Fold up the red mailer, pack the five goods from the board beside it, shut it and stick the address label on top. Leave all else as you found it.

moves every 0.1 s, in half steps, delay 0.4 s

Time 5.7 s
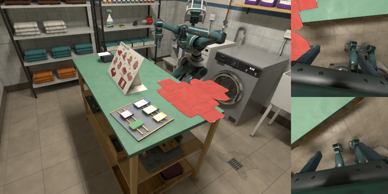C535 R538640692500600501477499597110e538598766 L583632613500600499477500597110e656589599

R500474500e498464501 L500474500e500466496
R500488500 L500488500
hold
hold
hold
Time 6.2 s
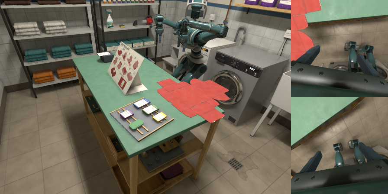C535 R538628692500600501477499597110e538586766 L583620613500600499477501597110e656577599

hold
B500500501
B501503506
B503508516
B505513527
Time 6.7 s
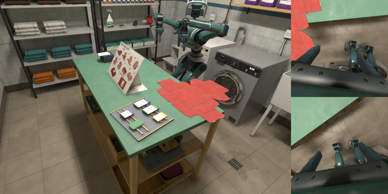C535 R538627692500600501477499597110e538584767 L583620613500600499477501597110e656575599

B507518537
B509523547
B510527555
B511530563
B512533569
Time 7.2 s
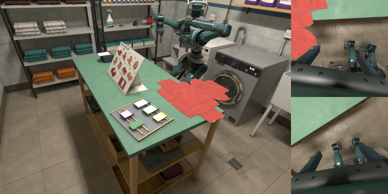C535 R539627683500600501471499596110e536584759 L589620607500600499471501596110e661575597

B512535574
B513537577
B513538579
B513539579
B513538578
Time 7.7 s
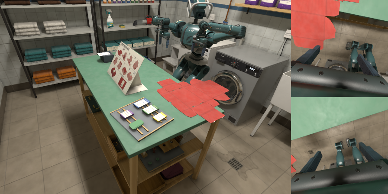C535 R550627645500600501450499587110e530584721 L615620582500600499450501587110e686575589

B513537575
B512534571
B511531566
B510528559
B509524550
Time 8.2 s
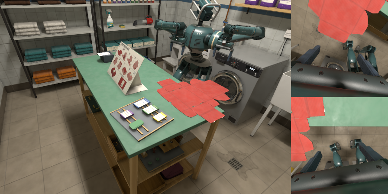C535 R577627602500600501427499569110e535584669 L657620561500600500427500569110e723575588

B507520541
B506515532
B504510521
B502505510
B501503501
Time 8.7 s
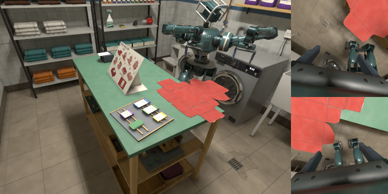C535 R604627576499600501414499551110e549584630 L692620553500600500414500551110e751575595

B503505494
B506510489
B509516485
B512522481
B514526477
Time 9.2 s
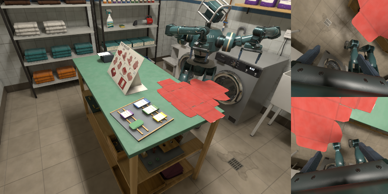C535 R612627571499600500412499547110e556584619 L700619553500600499412501547110e760575598

B516529474
B518532471
B520534468
B521536466
B521536466
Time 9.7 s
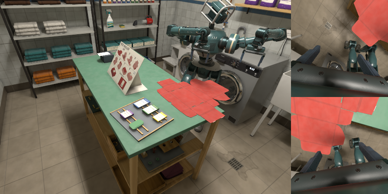C535 R611627563499600500415499553110e558584617 L699620539500600499415501553110e761575583

B520536466
B520536466
B520535468
B519532470
B516529473
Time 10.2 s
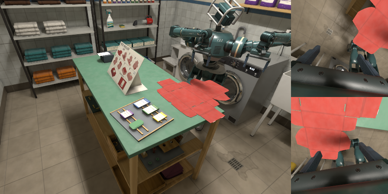C535 R610627550500600501422499563110e564584610 L694620516500600500422501563110e761575552

B514525476
B512522479
B510517484
B507512489
B504507493
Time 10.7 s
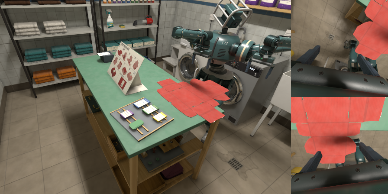C535 R607627538500600501430499571110e568584603 L687620495500600500430501571110e757575522

hold
hold
B500501499
B501503498
B502504497
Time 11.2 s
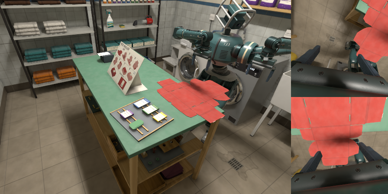C535 R606627534500600501433499574110e570584599 L683620486500600500433500574110e754575509

B503505496
B503505495
B503506494
B503507494
B504508494
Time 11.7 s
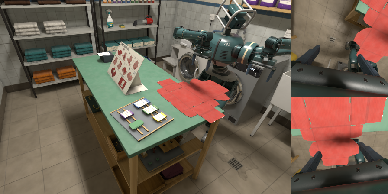C535 R606627533500600501433499575110e570584599 L683620485500600499433500575110e754575507

B505508493
B505508492
B504508492
B504509492
B505510491
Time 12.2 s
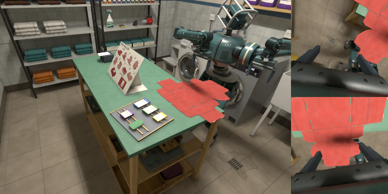C535 R605627531500600501435499576110e571584597 L681620482500600499435501576110e753575502

B506510491
B506509491
B505509491
B505509491
B505509492
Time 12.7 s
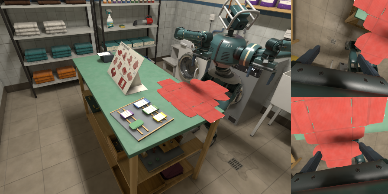C535 R604627528500600501437499578110e572584595 L678620476500600499437501578110e751575494

B505509492
B504509492
B504508492
B504507493
B504507494
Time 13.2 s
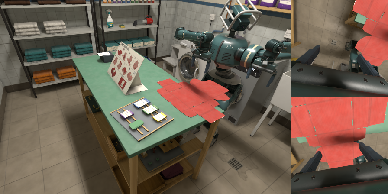C535 R602627524500600501440499580110e573584593 L675620470500600499440501580110e748575486

B503507494
B503506495
B503504496
B502503497
B501503497
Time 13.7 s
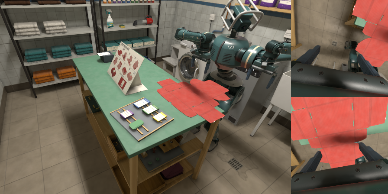C535 R601627522500600501442499582110e573584591 L672620466500600499442501582110e746575480

hold
hold
B501501499
hold
B501501499
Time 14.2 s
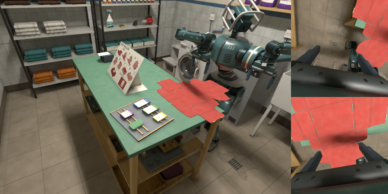C535 R601627521500600501443499582110e574584590 L671620463500600499443501582110e744575476

B501502499
B501503498
B502503497
B502504496
B502504496
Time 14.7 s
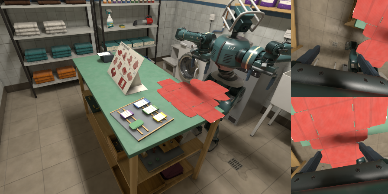C535 R600627520500600501444499583110e574584590 L670620463500600499444501583110e744575475

B502504496
B502504496
B503505496
B503505496
B502505496
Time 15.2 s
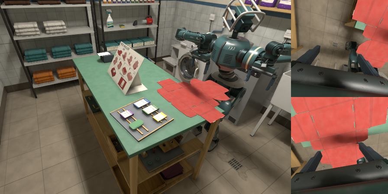C535 R600627519500600501445499583110e574584589 L669620461500600499445500583110e743575473

B502504496
B502504496
B502503496
B502503497
B501502498
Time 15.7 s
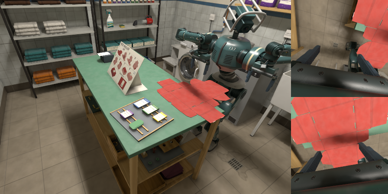C535 R599627518500600501446499584110e574584588 L668620458500600499446501584110e741575469

B501502499
hold
hold
hold
hold
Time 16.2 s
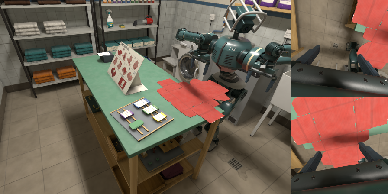C535 R598627517500600501447499585110e575584587 L666620457500600499447501585110e740575466

hold
L501504497501502502500
L505508496504508503500
L506516495504514505500
L506524493505520506500e511538490
L503532492508526507500
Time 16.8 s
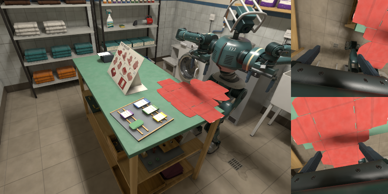C535 R598627517500600501447499585110e575584587 L666620456500600499447500585110e740575466

L497538495509534509500
L490544498508542512500e501568479
L480548505506550513500e490578474
L468552511506558513500e476580469
L456552519504564513500e461578465
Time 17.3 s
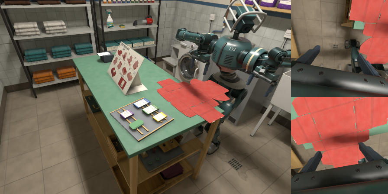C535 R598627517500600501447499585110e575584587 L667626455495600506463493593110e743584463

Re500502500 L447546528502570513500e449576467
L437540535498576514500e431568466
L427530542493582514500e420552467
L426526544488582512500e416536472
L428516545485580511500e409524477
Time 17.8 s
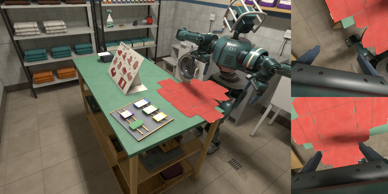C535 R598627517500600501447499585110e575584587 L659639458489598516515486598110e738604456

L434508547484578508500e409512481
L439502544481574507500e412500487
L446500539480566505500e422490490
L454498533479558503500e435486493
L464494526481548502500e445482497
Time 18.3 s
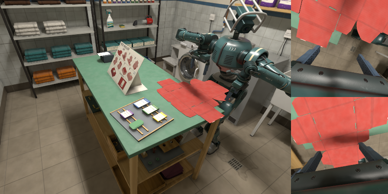C535 R598627517500600501447499585110e575584587 L641646469491598515579497561110e717617449

L473494522485538501500e453484500
L481496516489526501500e470486501
L488498508494516501500
hold
hold
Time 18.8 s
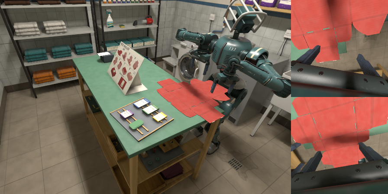C535 R598627517500600501447499585110e575584587 L628645478494600501599506510110e697614447

hold
hold
R470496543495488504460 L482508509499518498480
R437494587493478508460 L464516517499538498500
R422494610491474509460 L454520524500546496500
R425494609491474509460 L458520522501546497500
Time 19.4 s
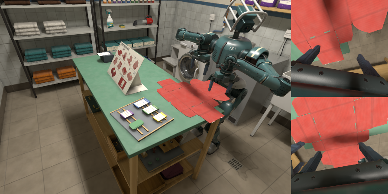C535 R598627517500600501447499585110e574583587 L626645480493600498600507500110e692613447

R428494605491472509460 L458520520499544498500
R425494607491472509460e493520634 L458520522499544498500
R425494607493474508460e506520634 L458520522499546498500e454504515
R426494606494474510460 L458520520499546498500
R428492605492472511460 L458518520499544498500
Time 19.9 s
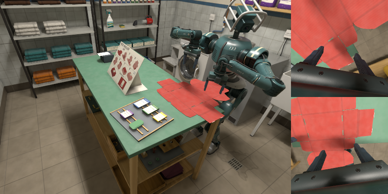C535 R586626534495600494435501576083e566586612 L619648484496600499596504474090e683615449

R427494608491472509460 L457520521499544498500
R427494608491474509466 L457520521499546498500
R432494599494476510500 L460518519499542498500
R457496563496484506500 L475512512499526498500
L491504504
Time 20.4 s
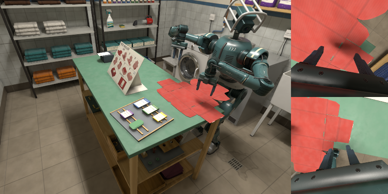C535 R565624565489598483416500555034e568594647 L606654490498600500574502433090e670617453

hold
R501498497
hold
hold
L499546498
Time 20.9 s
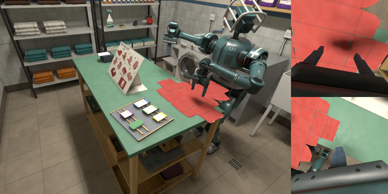C535 R551623585487596475408498540000e577600666 L598658494500600500552500415090e662618457

L498586496
R499502498 L498584496
L499552498
L500534500
L497528504
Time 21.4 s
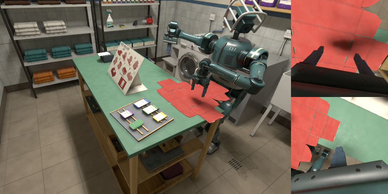C535 R552623585487596475408498540000e577600666 L598661494500600500553500415090e662619457

L485518520
L471518542
L462518556
L461518558
L464518559
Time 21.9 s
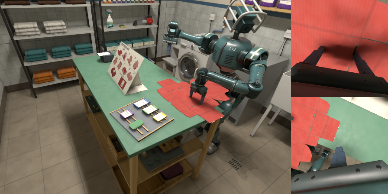C535 R552623585487596475408498540000e577600666 L598675493500600499553500415090e664626458

R499500498 L499502498
hold
hold
hold
hold
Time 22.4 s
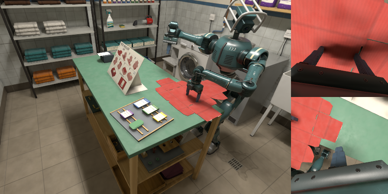C535 R552623585487596475408498540000e577600666 L593675500500600499552500415090e657626462

L489510519
L476518538
L465520557
L465520561
L478520546
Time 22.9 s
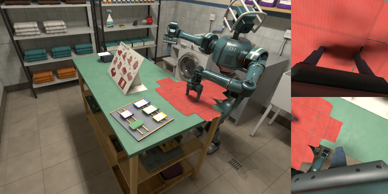C535 R552623585487596475408498540000e577600666 L593675500500600499553500415090e657626462

hold
L499520507
hold
hold
hold
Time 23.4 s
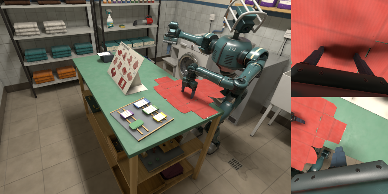C535 R552623585487596475408498540000e577600666 L586675510500600499553499415089e648626470

R496502497
R495502498
hold
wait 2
R497502499 L500496504
R496506491502498499500 L500476504
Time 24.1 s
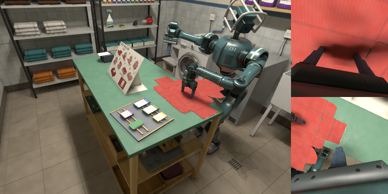C535 R551623585487596475408498540000e577600666 L586675511500600499553500415090e648626470

R487524460505486502500 L500472500
R477542424507474506500 L503484496
R472554405510466506500 L503498492
R472556405512466506500 L503502492
R473554406510466506500 L504502494
R470554406510466506500 L502504495
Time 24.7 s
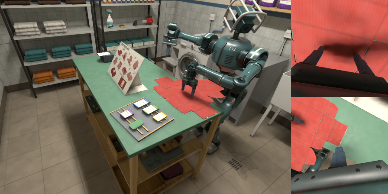C535 R550625582488596476407497536000e575600663 L586671511500600500553500415090e647625470

R470554406510466506500e480508401 L502504495
R470554406510466506500e487504398 L503504492
R470554406508466507500 L504502494
R470554406508468507500 L504502494
R470554406510468506500 L504502494
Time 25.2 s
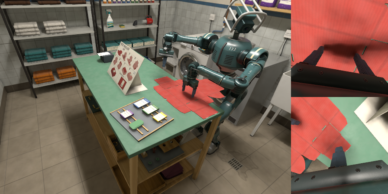C535 R543639556490598482401491505000e564602638 L587671509500600500553500415090e649625469

R470554406510466506500 L503504492
R473550411508468507500 L502504495
R472546418508470507500 L502504495
R476544432507476506500 L503506496
R483542446504482505500 L503514496
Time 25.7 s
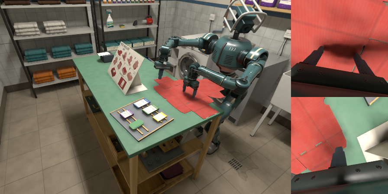C535 R534655529490599489405487470000e563605610 L588672508500600500553500415090e650625467

R490538469503488505500 L501520497
R494532487 L500526500
R495522498 L500524500
hold
L500524500
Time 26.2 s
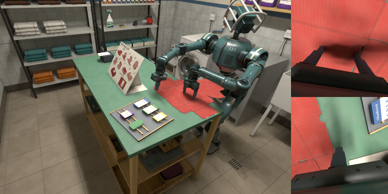C535 R529667510489599492415487449000e575610579 L588674506500600500553500415090e651626467

hold
hold
R500508500
R500520500501500497500
R501528502
R503528501501500497500
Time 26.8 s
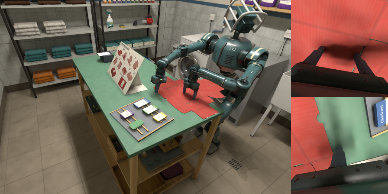C535 R528671510487599492416485448000e577613576 L588675506500600499553500415090e651627467

R508522507504502494500
R519514513507500488500
R524506513509500487500
R518494509506500490500
R511478504504500494500
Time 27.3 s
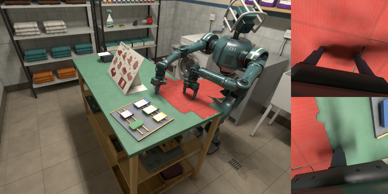C535 R529675510489599493416487448000e578615576 L588675506500600499553500415090e651627467

R512468503504500494500
R516464506503500492500
R520462506504500489500
R511480499502498495500
R492512488495498504500
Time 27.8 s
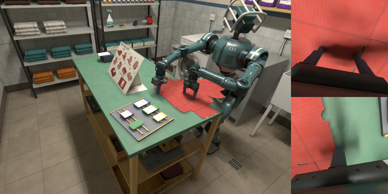C535 R532673513495600497415494448000e578614576 L588675506500600499552500415090e651627467

R482534482494500510500
R482540484494500510500
R487532491
R492516497
R496504497500500500500
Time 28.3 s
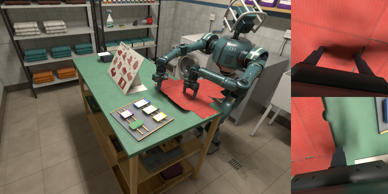C535 R533668513496600498415495448000e577612577 L588675506500600499552500415090e651627467

R497502499
hold
hold
R502508504501500497500
R509514509503502496500e488498512
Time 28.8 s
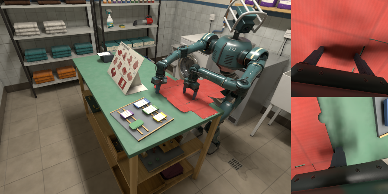C535 R530673511491599495415490448000e578614575 L588675506500600499552500415090e651627467

R512508512504504494500
R511492510504502494500
R511482508505500491500
R515478508505500491500
R519472511506500488500
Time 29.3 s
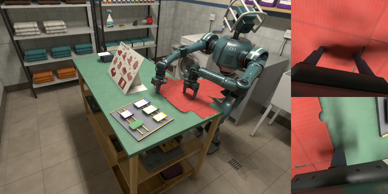C535 R531674512492600496415491449000e577615577 L588675506500600499552500415090e651627467

R527468516505500482500
R539468521500500476500
R549472528492500473500
R558484534484502472500
R565496538480502472500
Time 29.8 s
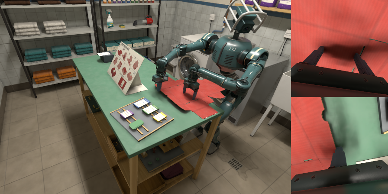C535 R534669514498600498414497449000e575611579 L588675506500600499552500415090e651627467

R562504537475502476500
R558506534473504480500e477536604
R553512532479502483500e487530584
R544520528e495520554
R530516517
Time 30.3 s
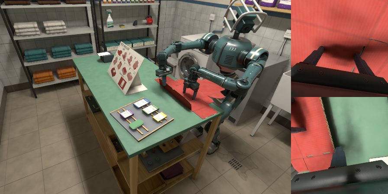C535 R546661521518598487414509449000e566612597 L588675506500600499552500415090e651627467

R514510507
R480500496504500500500
R440492486509500505500
R412496493511498510500
R408506511512498512500
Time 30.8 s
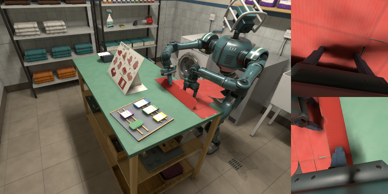C535 R558663529527592472414510450000e563619616 L588675506500600499552500415090e651627467

R421518535514498511500
R441526553515498508500
R478524557512500501500
R520514550506500493500e494506552
R551502533501500488500e495504554
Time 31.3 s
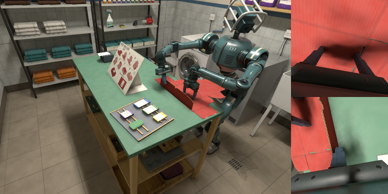C535 R544662529522595479414509449000e564616608 L588675506500600499552500415090e651627467

R566492513500502487500e497502541
R566486484498502490500
R556484460492500497500
R542488440487500502500
R526496430486500507500
